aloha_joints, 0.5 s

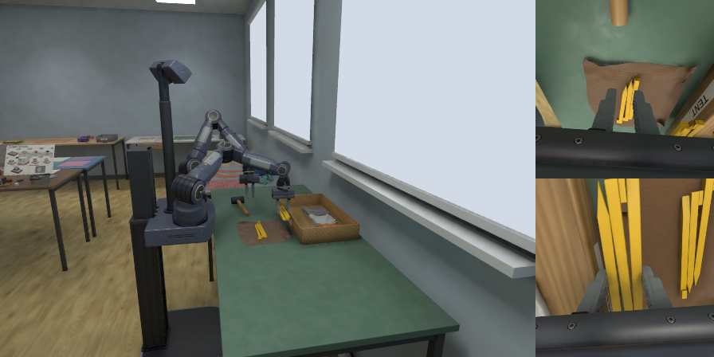R joints -58 88 -85 84 -111 -76 68, 523 -56 110, 1 0 -100, -100 3 -1, 40. L joints 30 28 36 121 -23 38 -69, 382 137 140, 0 -39 -92, 100 1 0, 20. Torso joints 594. Base. Camera 144 -1588 688, 19 95 -25, 98 -19 0
[0.523, 0.492, 0.630, 2.104, -0.393, 0.658, -1.203, 0.18, -1.009, 1.532, -1.481, 1.467, -1.941, -1.330, 1.194, 0.36, 0.594, 0.000, 0.000, 0.000]

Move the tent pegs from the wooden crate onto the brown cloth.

[0.523, 0.492, 0.629, 2.104, -0.394, 0.657, -1.203, 0.18, -1.117, 1.532, -1.442, 1.673, -1.911, -1.264, 1.103, 0.31, 0.594, 0.000, 0.000, 0.000]
